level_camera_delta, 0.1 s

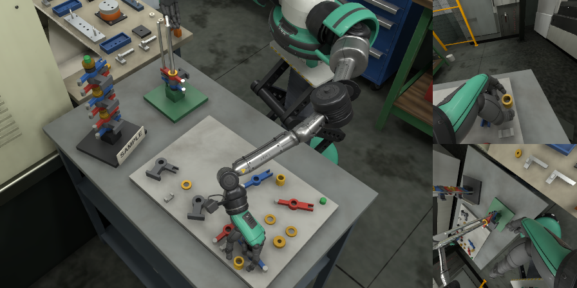R -140 832 1261, 51 17 -84, -42 90 -8, 96, tips 15 -12 123, 21 106 124, 4 106 125, -13 107 122, -28 104 102. L 50 1041 459, -25 88 -39, -83 1 55, 27, tips 15 -18 124, 15 -76 125, 6 -44 74, -10 -40 66, -22 -39 60. Base. Camera 1079, -1 77 63, 100 1 0

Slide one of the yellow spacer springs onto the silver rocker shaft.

R500500500t500500500r500500500l500500500 L500500500500500500495t500495500i500505500m500499500r500501500l501500499 B500500500
